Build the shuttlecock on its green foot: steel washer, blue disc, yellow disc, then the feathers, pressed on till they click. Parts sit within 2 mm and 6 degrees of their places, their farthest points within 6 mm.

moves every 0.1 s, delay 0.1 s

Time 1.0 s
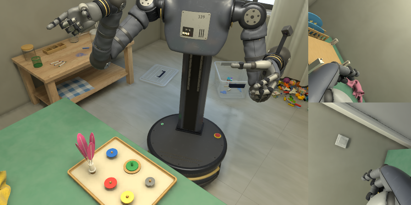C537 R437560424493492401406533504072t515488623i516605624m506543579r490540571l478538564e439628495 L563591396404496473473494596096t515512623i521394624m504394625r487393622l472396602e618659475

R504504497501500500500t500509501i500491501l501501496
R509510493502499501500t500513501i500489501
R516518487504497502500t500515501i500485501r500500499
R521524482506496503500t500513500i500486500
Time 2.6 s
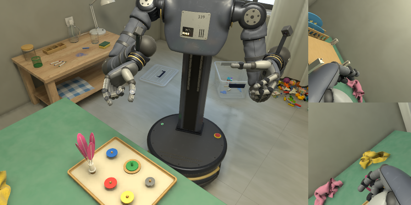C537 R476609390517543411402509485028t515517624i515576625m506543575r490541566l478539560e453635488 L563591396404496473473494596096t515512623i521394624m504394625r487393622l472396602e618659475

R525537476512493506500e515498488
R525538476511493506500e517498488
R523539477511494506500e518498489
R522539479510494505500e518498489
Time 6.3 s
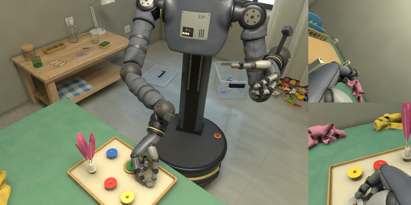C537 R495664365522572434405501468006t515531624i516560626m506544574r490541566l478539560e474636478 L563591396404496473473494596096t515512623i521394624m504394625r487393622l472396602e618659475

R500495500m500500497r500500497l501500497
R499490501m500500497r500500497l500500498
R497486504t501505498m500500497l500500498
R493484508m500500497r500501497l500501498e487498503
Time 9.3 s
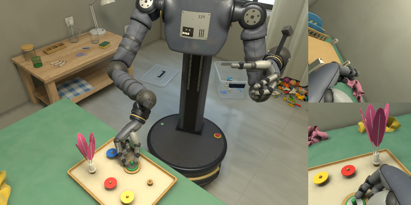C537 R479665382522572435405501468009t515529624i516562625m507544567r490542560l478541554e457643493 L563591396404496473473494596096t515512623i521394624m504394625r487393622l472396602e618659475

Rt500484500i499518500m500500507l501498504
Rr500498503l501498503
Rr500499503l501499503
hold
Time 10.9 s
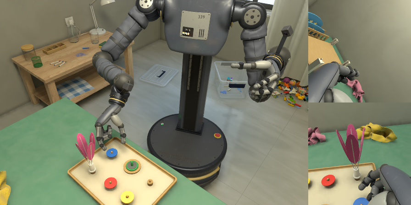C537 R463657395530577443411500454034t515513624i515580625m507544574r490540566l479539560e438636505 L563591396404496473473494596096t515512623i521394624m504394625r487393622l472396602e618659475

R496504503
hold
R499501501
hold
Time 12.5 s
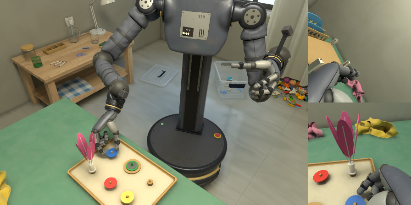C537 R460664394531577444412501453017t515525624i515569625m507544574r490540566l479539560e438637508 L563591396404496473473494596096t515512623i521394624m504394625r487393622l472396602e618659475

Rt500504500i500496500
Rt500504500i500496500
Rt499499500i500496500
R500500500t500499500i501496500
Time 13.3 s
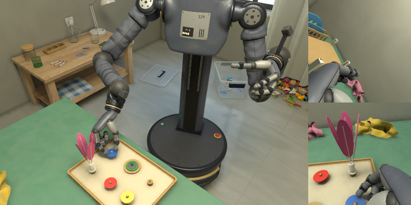C537 R460664394531577444412501453012t515527624i515564625m507544573r490540565l479539559e438637508 L563591396404496473473494596096t515512623i521394624m504394625r487393622l472396602e618659475

R504485498m500500497r500500497l501500497
R509483494m500500497r500500497
R517487489m500500497l500500498e508497483
R522492486m500500497r500500497l500501498e512498480
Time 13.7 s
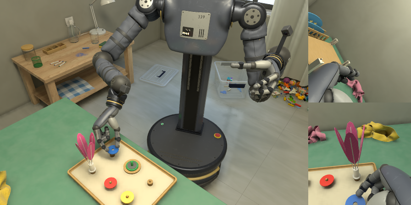C537 R463658392531577444412501453012t515528624i515565625m507544569r491540561l479539555e438636506 L563591396404496473473494596096t515512623i521394624m504394625r487393622l472396602e618659475

R523496485e516501480
R523499485m500500497r499501498e516502482
R520501487l500501499e515501485
R517501489
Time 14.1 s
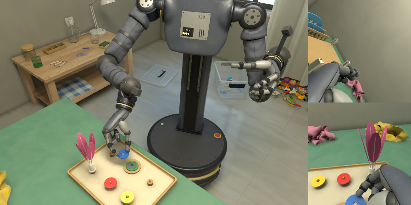C537 R474657385531577444412501452012t515528624i515565625m507544565r490540559l479540553e446636496 L563591396404496473473494596096t515512623i521394624m504394625r487393622l472396602e618659475

R514502491
R511503493r500502499
R507504496
R504505498
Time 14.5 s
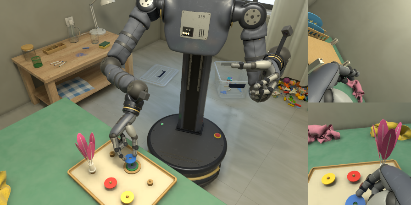C537 R478658382531577444412501453012t515528624i515565625m507544565r490542558l479541553e450637492 L563591396404496473473494596096t515512623i521394624m504394625r487393622l472396602e618659475

R502504499
hold
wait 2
R499501501
R499503501
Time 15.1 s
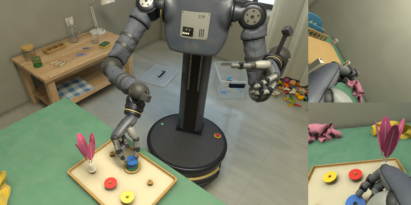C537 R479659382531577444412501452012t515528624i515565625m507544565r490542558l479541553e451637492 L563591396404496473473494596096t515512623i521394624m504394625r487393622l472396602e618659475

R499505500
R499507500
R500508500
R500508500
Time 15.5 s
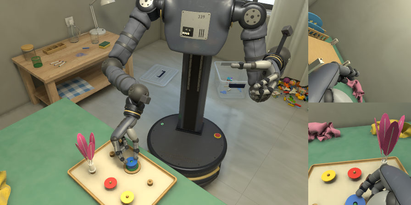C537 R479661382531577444412501453012t515528624i515565625m507544565r490542558l479541553e451638493 L563591396404496473473494596096t515512623i521394624m504394625r487393622l472396602e618659475

R500507500
R500505501
R500503501t500502499i500499499m500500502r500499502l500500501
R500502500t500493500i500508500r500499504l501498503
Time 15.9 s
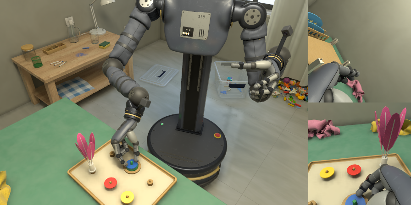C537 R479664382531577444412501452012t515528624i515565625m507544565r490542558l479541553e452639493 L563591396404496473473494596096t515512623i521394624m504394625r487393622l472396602e618659475

Rt500486500i500515500m499500506l501498506
Rt500486501m499500506l500499505
Rt500491500m500500506r500500502
Rm500500504r500500502l500500502
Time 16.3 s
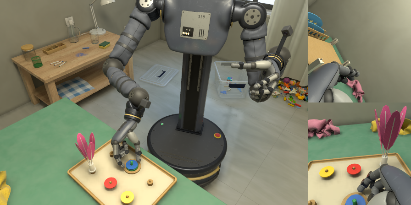C537 R479665382531577444412501453029t515517624i515578625m506544570r490541562l479539558e452639493 L563591396404496473473494596096t515512623i521394624m504394625r487393622l472396602e618659475

Rr500500502
R500496500r500500502
R500488499r500500502
R500482492499501500500e500491490
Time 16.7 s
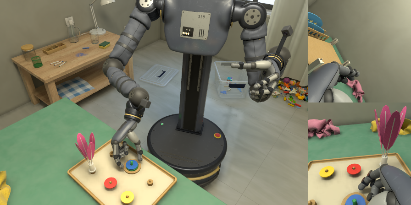C537 R479664382531577444412501453033t515514624i515580625m506544574r490541564l479539560e452639493 L563591396404496473473494596096t515512623i521394624m504394625r487393622l472396602e618659475

R501481479499502500500r500499501e507487480
R502486468499503500500r500499501e516486474
R502493462498504500500e522486472
R501497463498504500500
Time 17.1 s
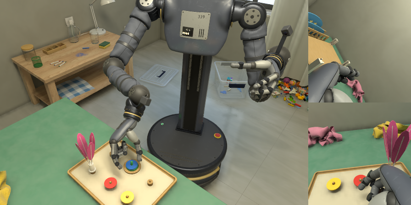C537 R479657373529576442411500455034t515513624i515580625m506544574r490540566l479539560e455634486 L563591396404496473473494596096t515512623i521394624m504394625r487393622l472396602e618659475

R501499468499503500500
R501501473499503500500
R500502477
R500503482499501500500
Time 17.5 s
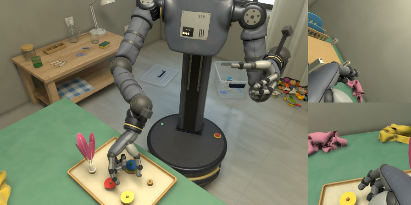C537 R479657359527575439409500459034t515513624i515580625m506544574r490540566l479539560e465628475 L563591396404496473473494596096t515512623i521394624m504394625r487393622l472396602e618659475

R500504489499501500500
R500503495
R500502498
hold
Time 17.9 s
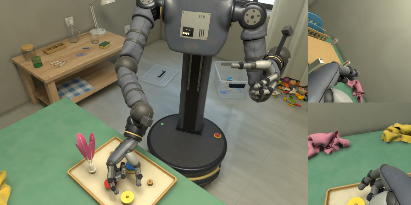C537 R479658353526574438408499461034t515513624i515580625m506544574r490540566l479539560e470625471 L563591396404496473473494596096t515512623i521394624m504394625r487393622l472396602e618659475

hold
hold
R497505498500500499500t500505500i500495500
R495509496
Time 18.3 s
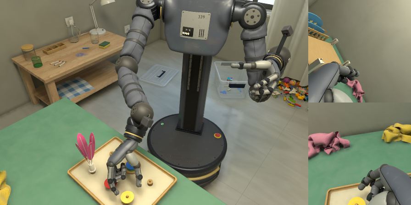C537 R479658353526574438408499461033t515513624i515580625m506544574r490540566l479539560e470625471 L563591396404496473473494596096t515512623i521394624m504394625r487393622l472396602e618659475

R496511496t500505500
R498510498501500500500t500504500i500496500
R499508499t500504500i500496500
R500505500
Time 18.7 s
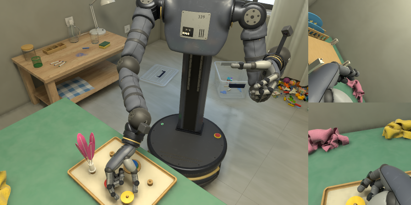C537 R478664351527575439408501460024t515520624i516573625m506544574r490540566l479539560e473625470 L563591396404496473473494596096t515512623i521394624m504394625r487393622l472396602e618659475

Rt500504500i500496500
Rt499504500
Ri499497500
Rt500504500i500497500
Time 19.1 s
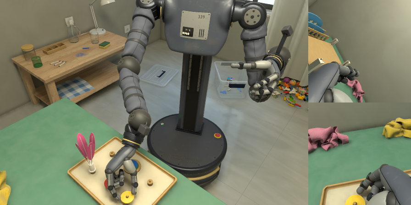C537 R478664352527575439408500460018t515524624i516570625m506544574r490540566l479539560e473625470 L563591396404496473473494596096t515512623i521394624m504394625r487393622l472396602e618659475

Rt500504500i499497500
Rt500504500i500496500
Rt500504500i500496500
Rt500504500i500496500
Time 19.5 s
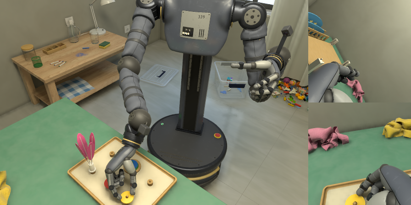C537 R478664352527575439408500460012t515528624i515567625m506544574r490540566l479539560e473625470 L563591396404496473473494596096t515512623i521394624m504394625r487393622l472396602e618659475

Rt500499500i500496500
Rt500503499i500498499
R500500500t500507498i501494498m500500498r500500498l500500498
R500496500t500509498i501494498m500500497r500500497l501500497
R500491501
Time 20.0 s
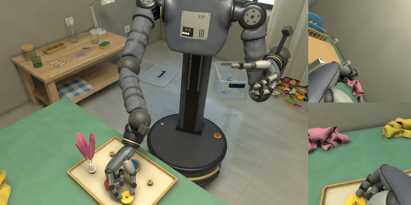C537 R478664352527575439408500461012t515528624i515565625m506544573r490540565l479539559e473625470 L563591396404496473473494596096t515512623i521394624m504394625r487393622l472396602e618659475

R500486505m500500497r500500497l501501497
R500485512t500506499i500496499m500500497r500500497
R501487522t500505499m500500497e478511515
R501491529r500501498l500501499e475515520
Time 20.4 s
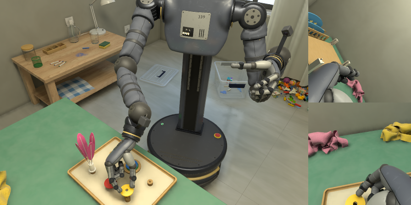C537 R478658355527575439408500461011t515528625i515565625m506544569r490540561l479540555e469626472 L563591396404496473473494596096t515512623i521394624m504394625r487393622l472396602e618659475

R501496532e477516522
R501499531
R502500529t501506499i501495499m500500499
R501501527t501507498i501494499l500500499
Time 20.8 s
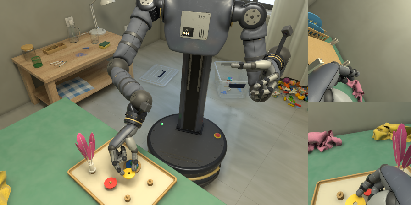C537 R478656369526574439408500461011t515528625i515565625m506544568r490541560l479541554e460633481 L563591396404496473473494596096t515512623i521394624m504394625r487393622l472396602e618659475

R501501523i501493498m500500498r499501498
R501502520m500500498l500500498
R501502516i500494499
R500504513t500505499i500496499l501500500e492503509
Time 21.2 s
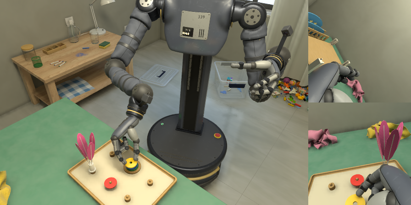C537 R479657379526574439408500461011t515528624i515565625m506544566r490542558l478541553e454638490 L563591396404496473473494596096t515512623i521394624m504394625r487393622l472396602e618659475

R500504509m500500501r500500501
R500505505t500504499m500500502r500500502l500500502
R500504502
R501501500
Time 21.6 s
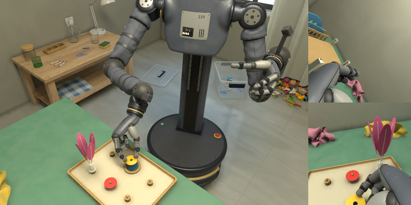C537 R479659382527575439408500461011t515529624i515566625m506544567r490542560l478541554e453639492 L563591396404496473473494596096t515512623i521394624m504394625r487393622l472396602e618659475

hold
hold
R500501500
R500502500
R500504500
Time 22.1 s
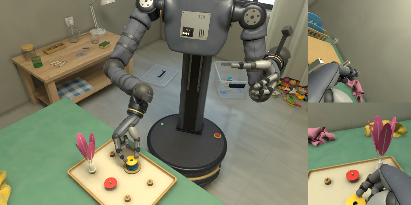C537 R479659382527575439408500461011t515529624i515566625m506544567r490542560l478541555e453639492 L563591396404496473473494596096t515512623i521394624m504394625r487393622l472396602e618659475

R500506500
R500507500
R500508500
R500507500
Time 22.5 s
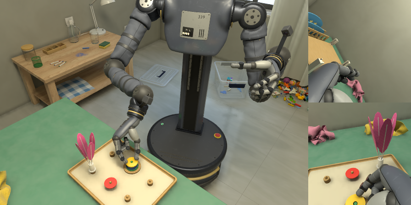C537 R479661382527575439408500460011t515529624i515566625m506544567r490542560l478541555e454640492 L563591396404496473473494596096t515512623i521394624m504394625r487393622l472396602e618659475

R500505500i501496499m500500501l501499500
Rt500501500i500499500m500500502r500499501l501499501
R500501501t500495500i500505500m500501503r500498503l500500502
R500501500t500490500i500509500m500501504r500498504l500500502
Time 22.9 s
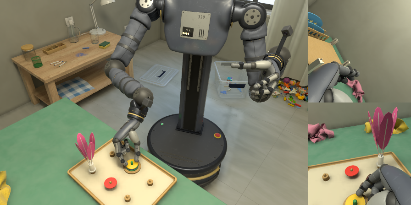C537 R479664382527574439408500460011t515529624i515566625m506544568r490541561l479540555e454641493 L563591396404496473473494596096t515512623i521394624m504394625r487393622l472396602e618659475

hold
Rr500500502l500500502
Rm500499503r500500502
R500498501
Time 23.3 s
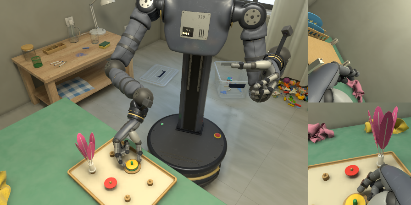C537 R479664382527575439408500460025t515519624i515574625m506545572r490540564l478540557e454641493 L563591396404496473473494596096t515512623i521394624m504394625r487393622l472396602e618659475

R500491501r500500501l501500501
R497484502
R486483507l501499501
R472487513e477493514
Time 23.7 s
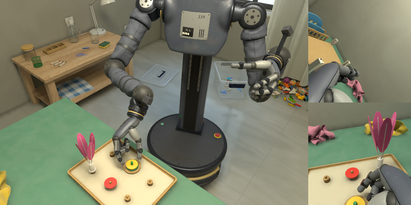C537 R479660382527574439408500460026t515519624i515575625m507544574r490540566l479540559e453640493 L563591396404496473473494596096t515512623i521394624m504394625r487393622l472396602e618659475

R462493517e471493521
R457497516e471494525
R457500511499500500500e476493522
R461499505
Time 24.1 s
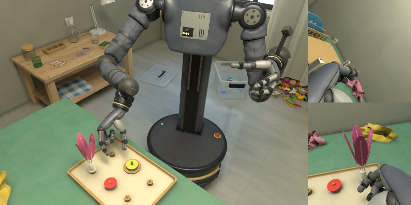C537 R464657389527575439408500461026t515519624i515575625m507544574r490540566l479539559e442637501 L563591396404496473473494596096t515512623i521394624m504394625r487393622l472396602e618660475

R466500498
R472501492
R478500488
R485501487
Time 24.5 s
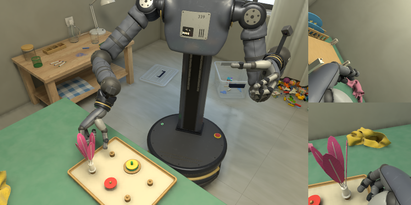C537 R447657388527574438408500461026t515519624i515575625m507544574r490540566l479539559e437633504 L563591396404496473473494596096t515512623i521394624m504394625r487393622l472396602e618659475

R492504491
R496506496
R499504499
hold
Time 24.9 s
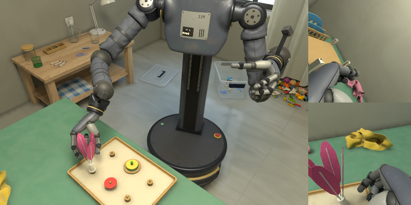C537 R444658384527574438408500460026t515519624i515575625m507544574r490540566l479539559e437633503 L563591396404496473473494596096t515512623i521394624m504394625r487393622l472396602e618659475

hold
R500500500
R500501499
R502504495
R504507491t500504500i500496500
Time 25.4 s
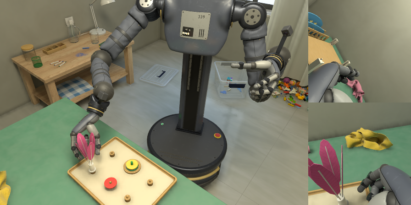C537 R444659384527574438408500461026t515519624i515575625m507544574r490540566l479539559e438633503 L563591396404496473473494596096t515512623i521394624m504394625r487393622l472396602e618659475

R505507488501500500500t500505500
R504507488t500505500i500495500
R505505489t500504500i500495500
R504503491t500504500
